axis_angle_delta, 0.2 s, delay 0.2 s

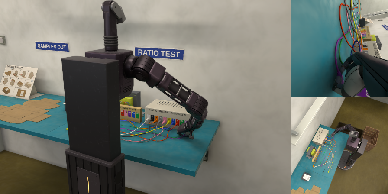R 498 -218 1, 60 -1 -80, 2 100 0, 1, tips 15 30 89, 15 51 90, 6 37 54, -8 34 50, -18 34 45. Base. Camera -935 -717 724, 84 46 -30, 48 -88 0

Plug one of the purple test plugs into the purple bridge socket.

position: 0.1 -0.2 1.9; rotation: 0.90 -0.03 -0.44 4.1; gripper: 0.0; thumb: 0.1 0.5 -0.1; index: 0.1 -0.5 -0.1; middle: 0.0 0.1 -0.2; ring: 0.0 0.1 -0.3; little: 0.0 0.1 -0.2
base: 0.0 0.0 0.0
